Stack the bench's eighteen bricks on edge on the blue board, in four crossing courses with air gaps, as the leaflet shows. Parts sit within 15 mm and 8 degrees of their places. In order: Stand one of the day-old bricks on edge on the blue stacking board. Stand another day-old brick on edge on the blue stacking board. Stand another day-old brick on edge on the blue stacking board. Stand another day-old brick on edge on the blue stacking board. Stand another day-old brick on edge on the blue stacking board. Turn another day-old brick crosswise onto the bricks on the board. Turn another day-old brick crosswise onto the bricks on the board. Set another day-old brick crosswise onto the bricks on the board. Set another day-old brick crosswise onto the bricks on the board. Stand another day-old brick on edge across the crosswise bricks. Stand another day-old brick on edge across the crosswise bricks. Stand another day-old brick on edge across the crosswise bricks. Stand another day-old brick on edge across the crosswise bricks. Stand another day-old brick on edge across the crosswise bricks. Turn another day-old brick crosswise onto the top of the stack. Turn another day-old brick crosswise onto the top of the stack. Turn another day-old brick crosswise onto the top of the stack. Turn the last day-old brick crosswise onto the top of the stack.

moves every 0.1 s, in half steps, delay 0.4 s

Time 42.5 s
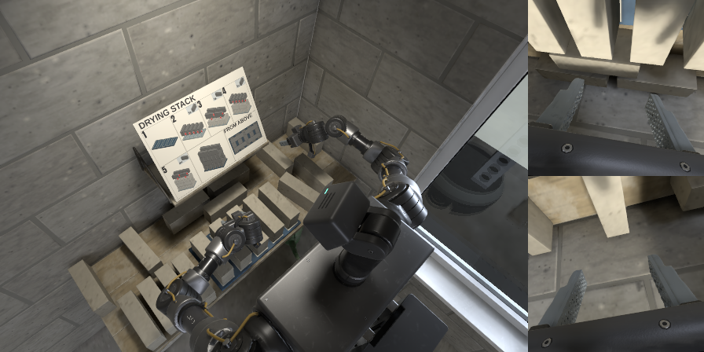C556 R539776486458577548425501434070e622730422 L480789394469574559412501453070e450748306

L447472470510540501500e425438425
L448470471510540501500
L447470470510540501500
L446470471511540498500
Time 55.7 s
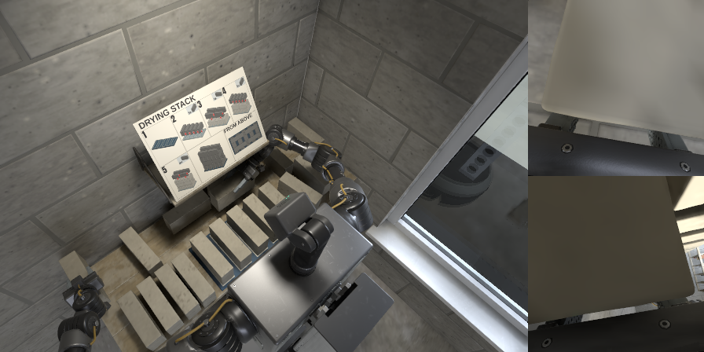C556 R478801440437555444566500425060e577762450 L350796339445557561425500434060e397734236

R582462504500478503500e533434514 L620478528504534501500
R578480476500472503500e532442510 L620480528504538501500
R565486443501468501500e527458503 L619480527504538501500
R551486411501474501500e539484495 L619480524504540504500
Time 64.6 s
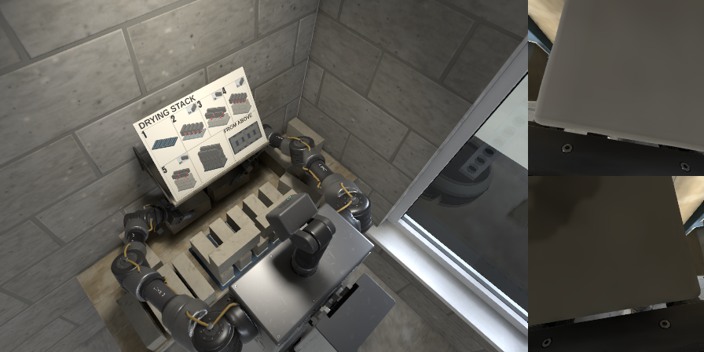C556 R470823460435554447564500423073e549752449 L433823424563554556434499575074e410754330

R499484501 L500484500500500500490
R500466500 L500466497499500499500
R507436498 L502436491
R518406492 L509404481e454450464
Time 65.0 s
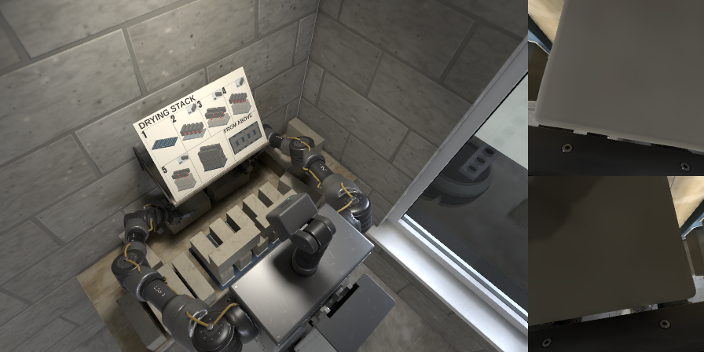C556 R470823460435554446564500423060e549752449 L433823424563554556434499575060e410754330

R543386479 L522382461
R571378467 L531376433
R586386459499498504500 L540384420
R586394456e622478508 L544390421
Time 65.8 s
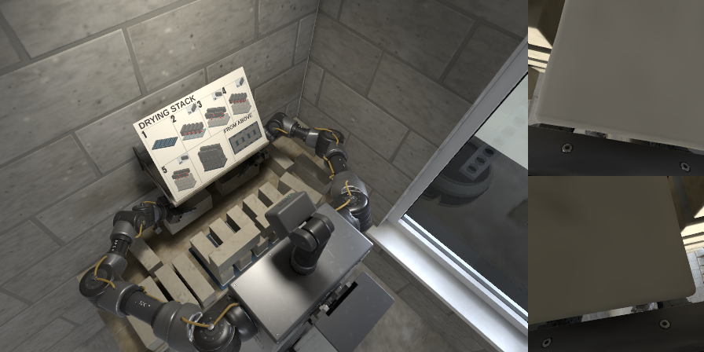C556 R483799455436556447564500423060e576747456 L439798412562556555433501575060e397743313

R555480412e571502481 L589486446503502497500
R537488417497496503500e549502485 L583490465501500499500
R519490434e528504490 L566492484
R509492451e514504494 L549494490
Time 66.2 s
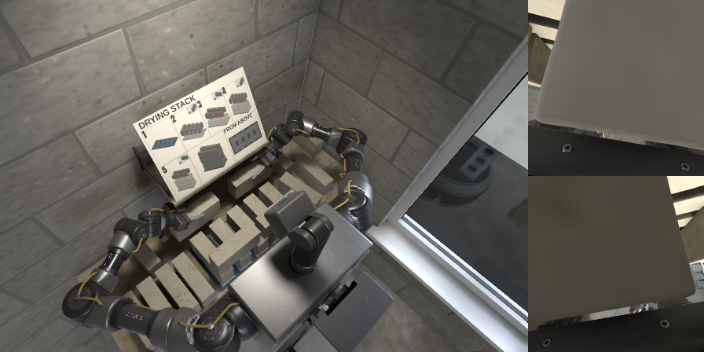C556 R497787444437555445566500424060e597744455 L450787399562555556433500574060e391740300

R504492471e508500497 L527492494
R504488487e503498500 L510488492
Re501496501
R503486500501500501500
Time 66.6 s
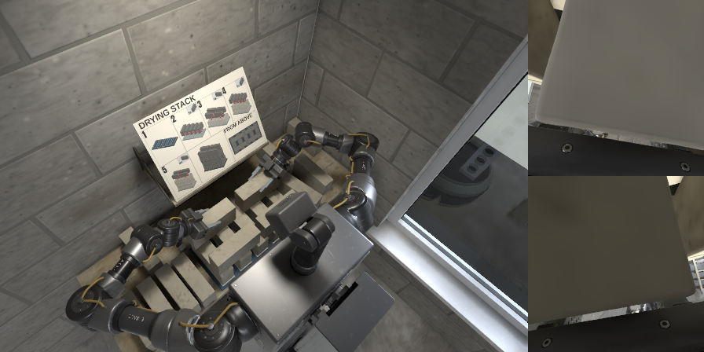C556 R504788429438555444567499426060e608745451 L465788394561555556432500574060e392744299

hold
R504488496
R504488496 L501488496
R503488500 L500488497 B498500500
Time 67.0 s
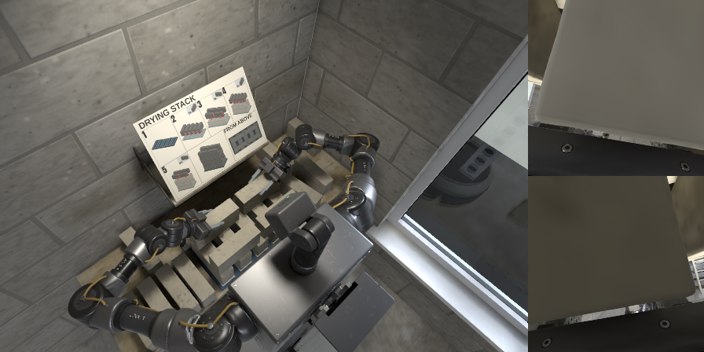C556 R504788427438554443567499426060e609746451 L467788394562555556433501574060e393745301

R499488504 L494488500 B496500500
R496488507 L492486503 B493500500
R492486509 L489484506 B491500500
R489486512 L488486508 B489500500
R487486515 L484488512 B487500500
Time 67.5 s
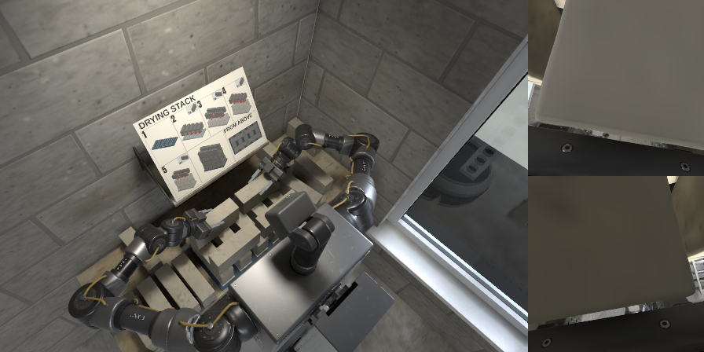C556 R504788427438555444567500426060e609746451 L467788394562555556433501574060e393745301

R485486516 L481486515 B486500500
R483486519 L480486517 B485500500
R481484521 L480486517 B484500500
R483486522 L478488518 B483500500
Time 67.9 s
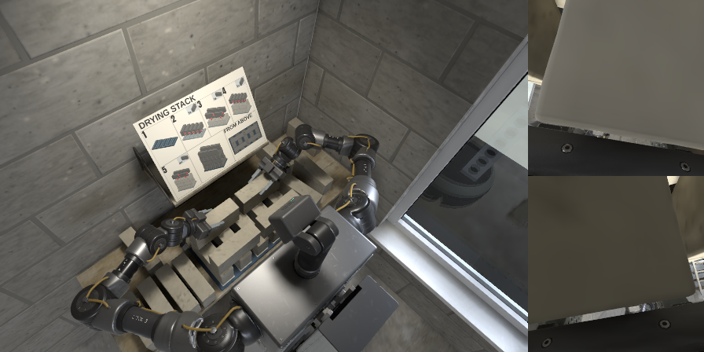C556 R504788427438555444567500426060e608746449 L467788394562555556433501574060e396744300

R483488519 L478486518 B483500500
R483486519 L480484517 B484500500
R483486519 L480486517 B484500500
R484486521 L480486517e501488511 B485500500
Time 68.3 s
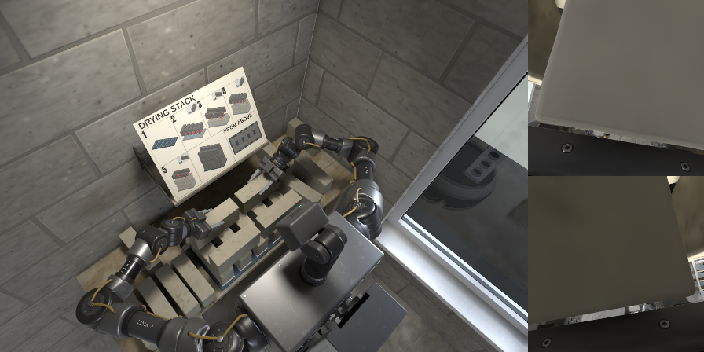C556 R503788427438555443567500426060e607746446 L467788394562555556433501574060e400744297

R487486518 L482486514e501488511 B486500500
R491486513 L485486511e500490508 B488500500
R491484510 L486486506e500494506 B489500500
R492484509 L489486503e500496506 B492500500
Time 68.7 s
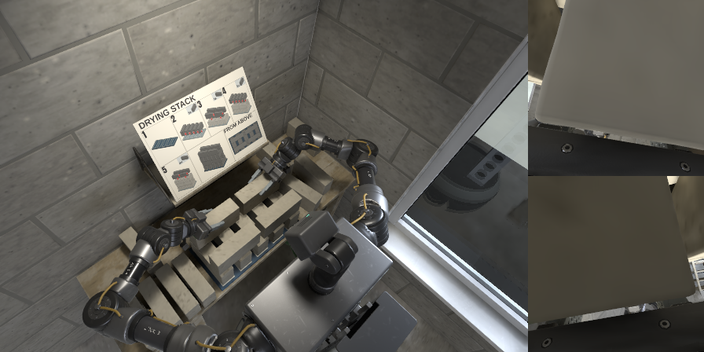C556 R504788427438555443567499426060e606746442 L467788394562555556433501574060e405743295

R496486504 L493486502e500496506 B494500500
R500486503 L496486499e499494501 B496500500
L500486497e499496499
Le499498499
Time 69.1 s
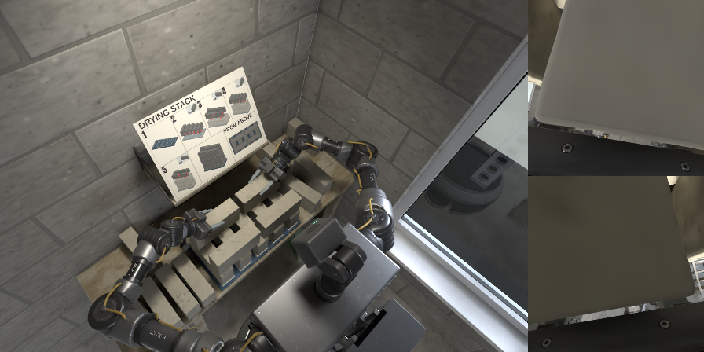C556 R504788427438555444567500426060e605746439 L468788394562555556433501574060e409741294

hold
hold
L501486493501500501500
hold
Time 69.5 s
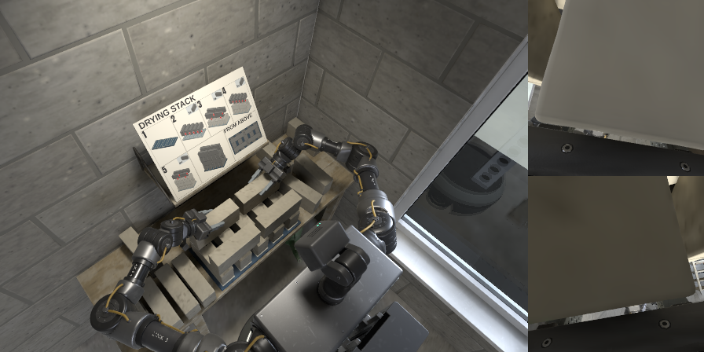C556 R504788427438555444567499426060e604745438 L468788394562555556433501574060e411741293

R507486495 L502486491
Re501490499 L502486491501500499500e498492496
Le501492499
Re499482499 Le501486496
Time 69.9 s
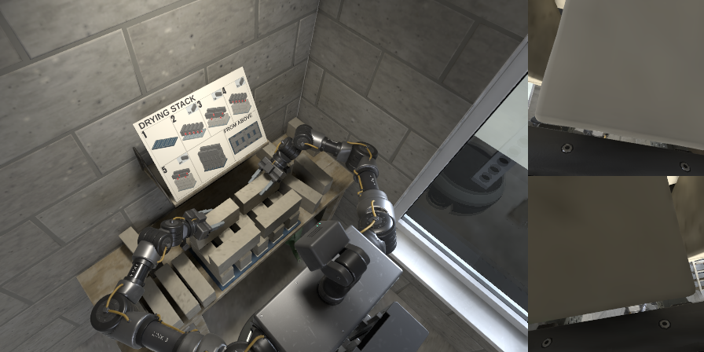C556 R504788427438555444567499426060e604745438 L467788394562555556433500574060e411741293

R505488494500500500500e499484499 Le501486496
Re499480499 Le501484496
Re499480499 Le503484497
R506486497e500478497 Le503482497
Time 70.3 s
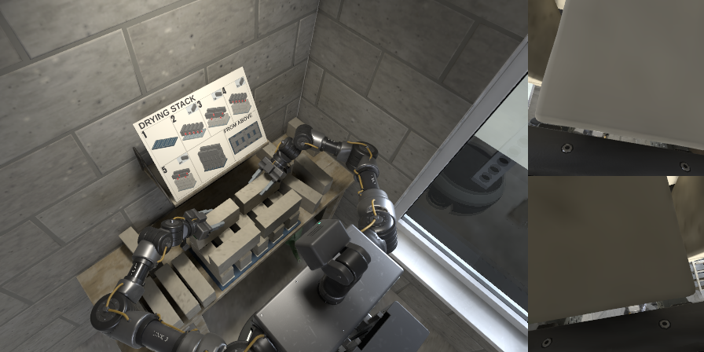C556 R504788427438554444567500426060e604744438 L468788394562556556433501574060e411740294

Re498476496 Le504478498
Re498474496 Le504478498
Re497472494 L501486493e507478498
Re496470496 Le507476498
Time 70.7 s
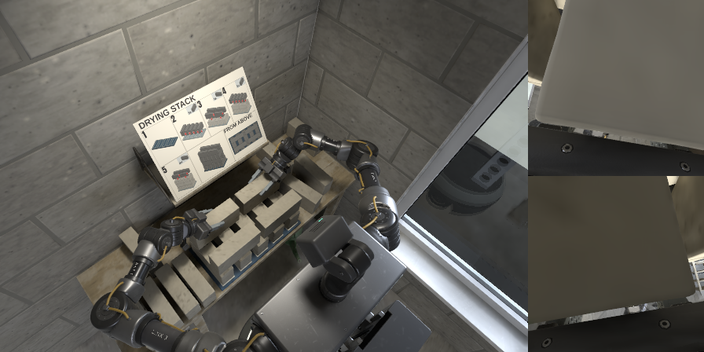C556 R504788427438555444567499426060e604741438 L468788394562556556433500574060e412738294

Re494470495 Le507474498
Re494470495 Le508474500
Re494468495 Le508474500
Re494468495 Le508474500
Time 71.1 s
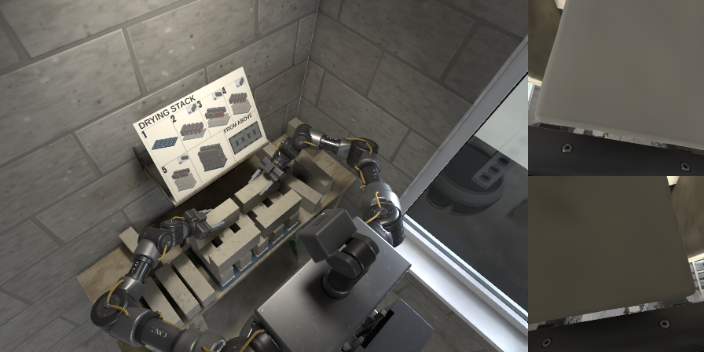C556 R504788427438555444567499426060e603737437 L468788394562556556433501574060e413735294

Re491470495 Le508474500
Re491470495 Le510474501
Re491468495 Le510472501
Re491468495 Le509472502
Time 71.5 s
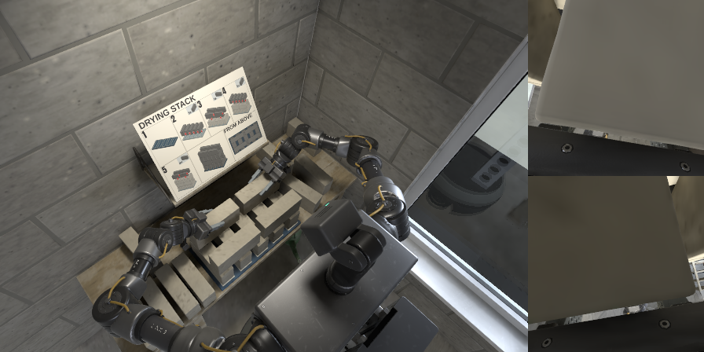C556 R504788427438555443567499426060e601732436 L468789394562556556433501574060e416730295

Re490470493 Le510474501
Re487470494 Le511474502
Re487470494 Le511472502
Re487468494 Le512472505
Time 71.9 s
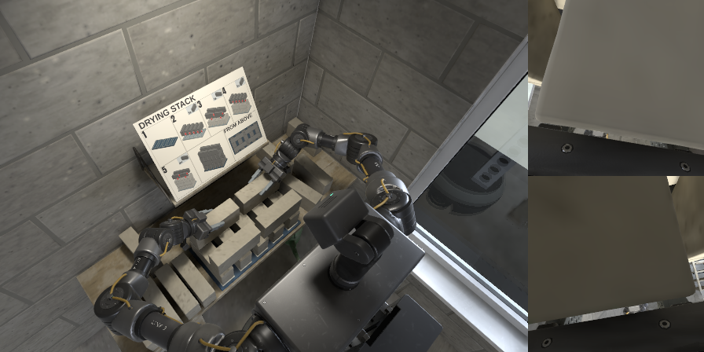C556 R504788427438555444567500426060e598726434 L468789394562555556433501574060e418726296

Re487470494 Le513474504
Re484470494 Le513474504
Re483470492 Le513474504
Re483468492 Le513472506
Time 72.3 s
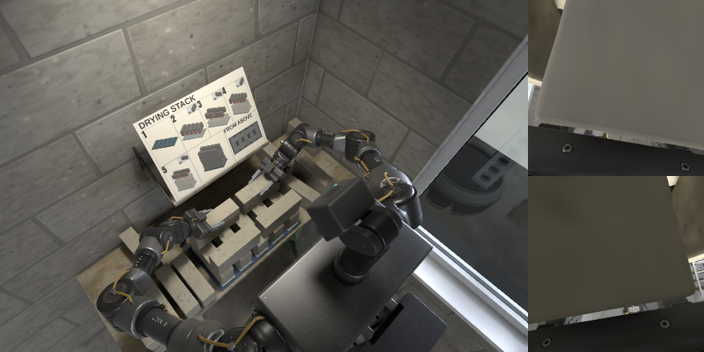C556 R504788427438555443567499426060e595721433 L468788394562555556433500574060e421721297

Re481468491 Le513472506
Re483472492 L502486491e512476505
Re487476494 L501484493e509480502
R506484497e490480496 Le506482503
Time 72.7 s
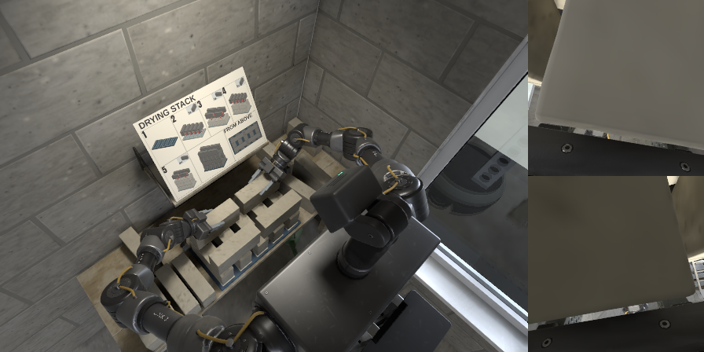C556 R504788427438555443567499426060e591716431 L467789394562555556433500574060e424717299

Re494484497 Le504486501
Re496486499 Le501488499
hold
R504484496
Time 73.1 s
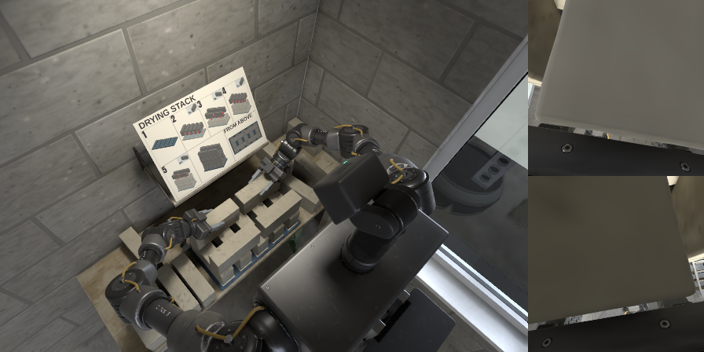C556 R504788427438555444567499426060e586711429 L467788394562556556433500574060e428713301

hold
hold
hold
hold
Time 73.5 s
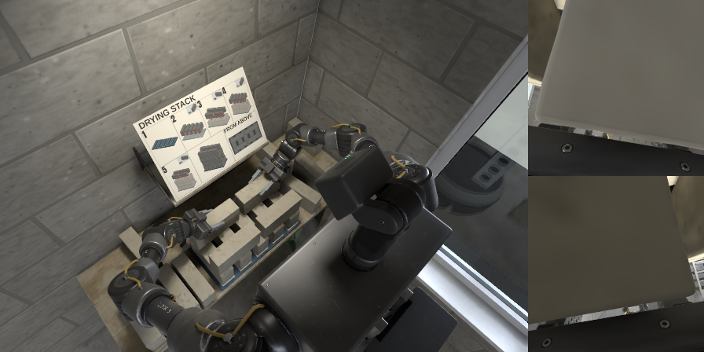C556 R504788427438555443567499426060e584709428 L467788394562556556433500574060e429711301

R507494495501500501500 L502494491
R505504494 L505506491
R505510494501500501500 L505514491
R504508496500500503500 L503510494503498500500
R506502497 L498504493
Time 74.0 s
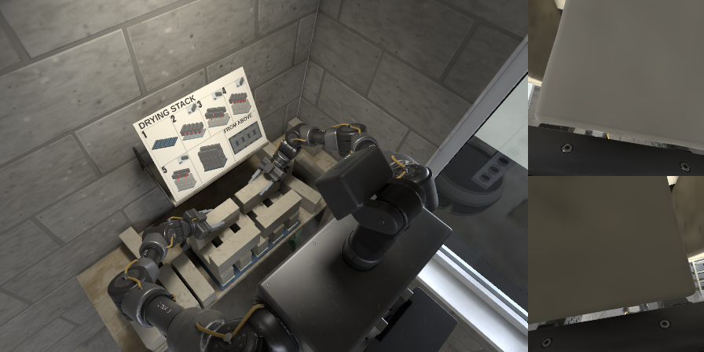C556 R504788427438555444567499426060e584709428 L467788394562556556433500574060e429711301

R507498495 L500500492
hold
R504496496 L500500492
hold
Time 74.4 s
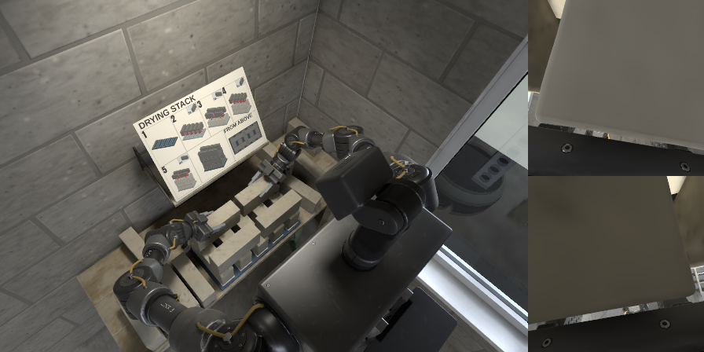C556 R504792427438555444567500426060e582710427 L468792394562555556433500574060e432714302

hold
hold
R503504494500500500514 L503508494499500501510
L503508494499500501508
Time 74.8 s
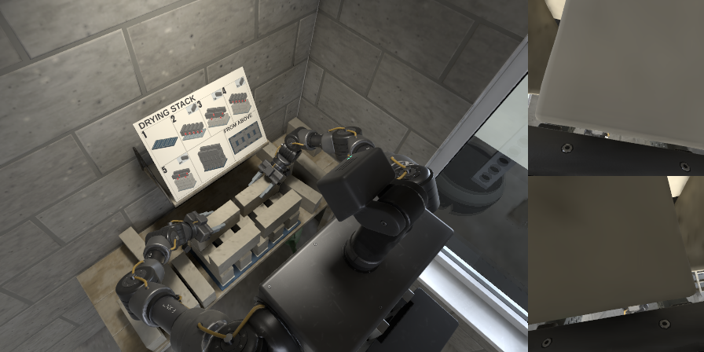C556 R504792427438554444567501426060e580711426 L468793394562554557432500574060e433714303

hold
R503506494
hold
hold
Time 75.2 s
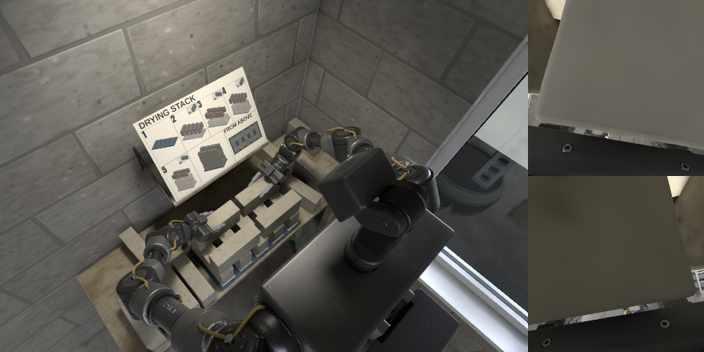C556 R504792427438554444567500426060e579711426 L468793394562554557432500574061e433714303

R503488500 L500488497
R501468499 L500464497501500499500
R503446500 L501440499
R504430498 L501426496501500499500
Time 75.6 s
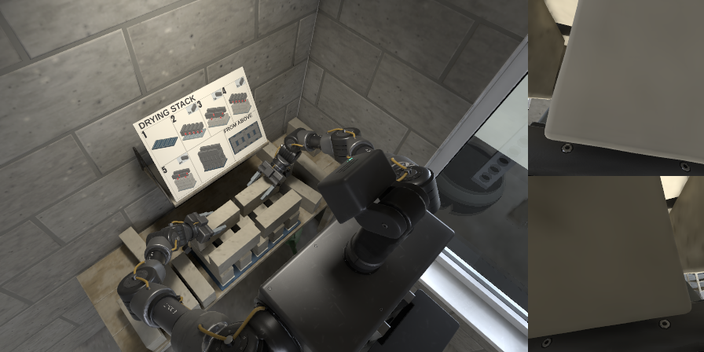C556 R504793426438554444567500426074e579711426 L468794393561555557432500574068e433715303

R514426499501506499500 L498422487500494500500
R532430497503512497500 L492426474499486501500
R552446499504520496500 L488446457497476503500e458482424
R567468501505526494500 L482468449496470504500
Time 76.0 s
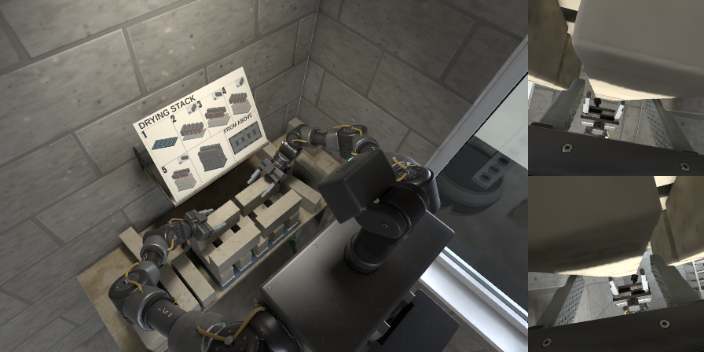C556 R504786426438555444567500426074e584709428 L468786393562554557432500573068e430712301

R571490505505532491500 L479490446494464503500
R570504512507534490500 L473502449494462503500
R562506521505536488500 L472508453494460503500
R559510524505538488500 L467510456493460505500
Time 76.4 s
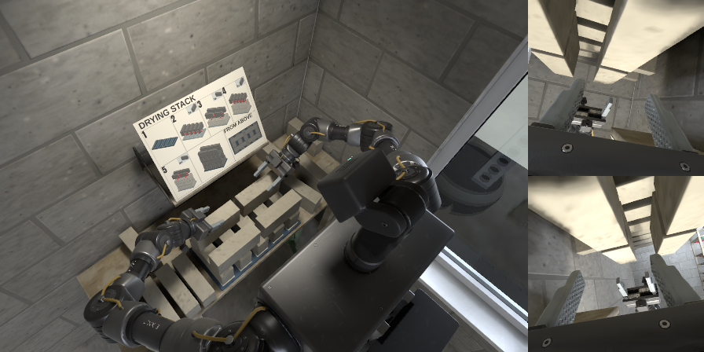C556 R511774426434558452559501420074e603705430 L467773387554556563424499565068e421707289

R555508526504538487500 L470510459493460502500
R554508530504538487500 L467510459493460502500
R551508533504536487500 L467510459493460502500
R548510533504536487500 L468508461493460502500
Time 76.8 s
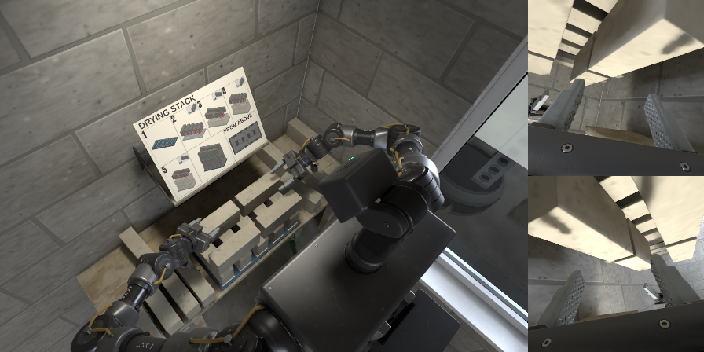C556 R525774429429565471538500408074e624703426 L461774377534560572409499542068e418709273

R547510537502538486500 L465508461492460500500e505508467
R547508540499538486500 L465510461492460500500e506506473
R546508542499538486500 L464510459492460500500
R546508544499536486500 L467510459493460499500
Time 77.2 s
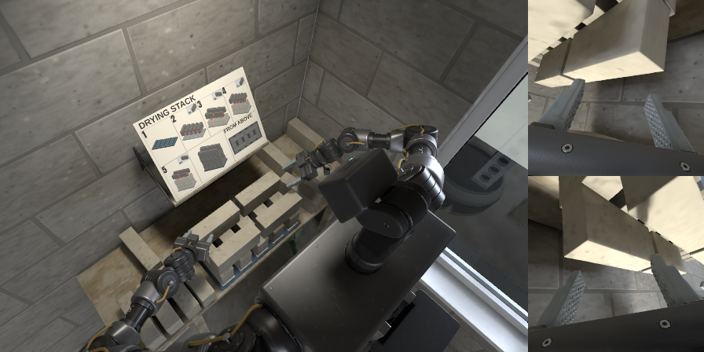C556 R535776435431572491513501401074e636700422 L455776369512564576401500516068e419712263

R545512543499536486500 L464512459493460499500
R545516546496536486500 L465518458493462499500
R543530547495538488500 L465536458491464498500
R544544553495538488500 L464558456491462498500
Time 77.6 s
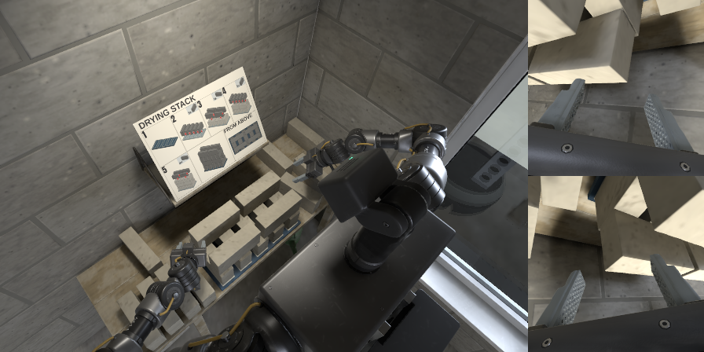C556 R545778443438578509487501401074e641696420 L448778361491569572401500488068e420714256

R547558553494536486500 L464578454494462497500e528532490
R547564559494536486500 L462590447494460497500
R551570563494538486500 L462590447494464497500
R551572565492538488500 L466580451494468497500
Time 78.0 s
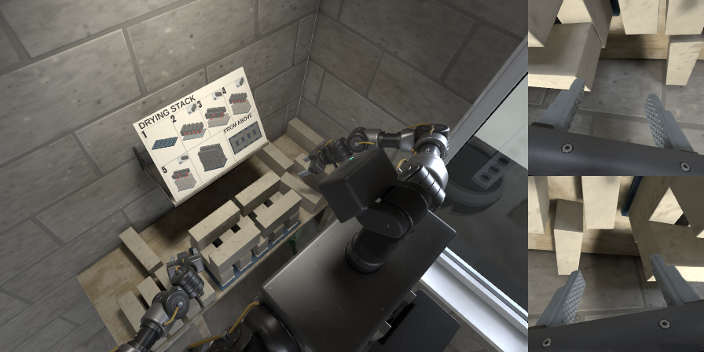C556 R554783452449584521462500407074e642696420 L441783352474573564407500463068e423717251

R550570564492534490500 L475564459496476499500
R543562557494526492500 L483548468497484497500
R533552546495520493500 L489530479499490499500
R524540536497514494500
